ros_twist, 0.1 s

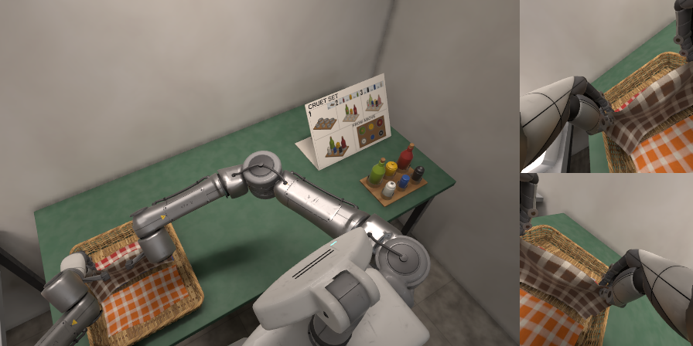R 602 227 166, 11 0 -99, 99 0 11, 0, tips 18 46 133, 25 62 136, 7 61 135, -11 56 131. L 602 428 166, 11 0 -99, -99 0 -11, 0, tips 18 -46 133, 25 -60 135, 7 -59 135, -11 -54 132. Base. Camera -24 173 1165, 55 -30 -78, -50 -87 -1

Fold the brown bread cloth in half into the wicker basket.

right_twist: {linear: {x: -0.058, y: -0.002, z: -0.025}, angular: {x: 0.01, y: -0.05, z: 0.00}}
right_gripper: {position: 0.000}
right_thumb: {thumb_x: 0.000, thumb_y: 0.000, thumb_z: 0.000}
right_index: {index_x: 0.000, index_y: 0.000, index_z: 0.000}
right_middle: {middle_x: 0.000, middle_y: 0.000, middle_z: 0.000}
right_ring: {ring_x: 0.000, ring_y: 0.000, ring_z: 0.000}
left_twist: {linear: {x: -0.059, y: 0.000, z: -0.026}, angular: {x: 0.00, y: -0.05, z: 0.00}}
left_gripper: {position: 0.000}
left_thumb: {thumb_x: 0.000, thumb_y: 0.000, thumb_z: 0.000}
left_index: {index_x: 0.000, index_y: 0.000, index_z: 0.000}
left_middle: {middle_x: 0.000, middle_y: 0.000, middle_z: 0.000}
left_ring: {ring_x: 0.000, ring_y: 0.000, ring_z: 0.000}
cmd_vel: {linear: {x: 0.000, y: 0.000}, angular: {z: 0.00}}
